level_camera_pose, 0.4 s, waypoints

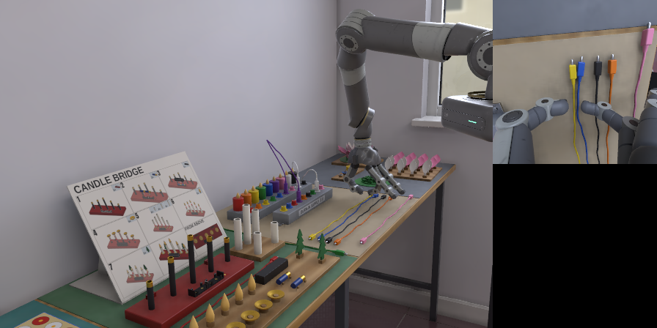R 412 543 1744, 6 100 -5, 74 -8 -67, 19, tips 0 -22 158, 30 125 157, 0 20 160, -30 125 157. Base. Camera 570, -1 23 97, 100 4 0
R603636686506600495574492433019t500500500i500500500m500500500r500500500 B500500500

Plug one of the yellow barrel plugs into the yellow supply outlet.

R607636690502600498574497433019r500501500
